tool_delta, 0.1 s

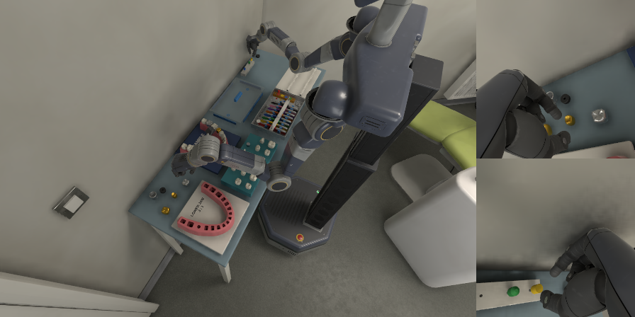R 85 948 1370, 0 100 -1, -53 1 85, 10, tips 15 30 125, 15 65 125, 7 44 74, -10 40 66, -21 39 59. L -198 851 485, 0 100 0, 97 0 -23, 8, tips 15 -31 124, 15 -63 125, 6 -44 75, -10 -40 66, -21 -39 60. Base. Camera 1025, 0 84 54, 100 0 0

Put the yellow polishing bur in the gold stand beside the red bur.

R500499521499500500500t500500500i500500500r500500500l500500500 L500500500500500500501t500501501i499499500m500500500l500500500 B500500500
